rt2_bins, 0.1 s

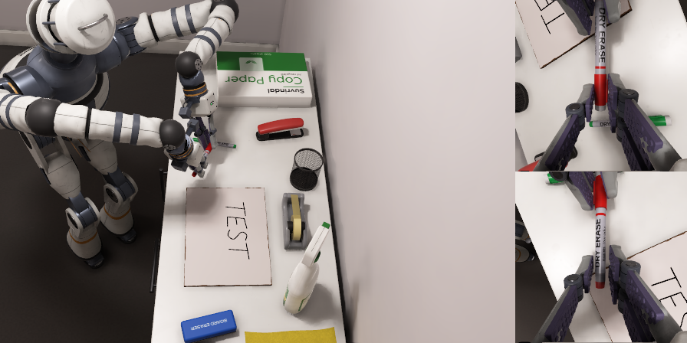R 476 95 82, -5 40 -92, 91 39 12, 19. L 434 181 81, 46 -9 -88, -84 -37 -40, 16. Camera 1134 -505 1236, -37 49 -79, 72 69 9

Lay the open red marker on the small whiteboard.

0 128 128 128 128 128 128 255 128 128 128 128 128 128 255
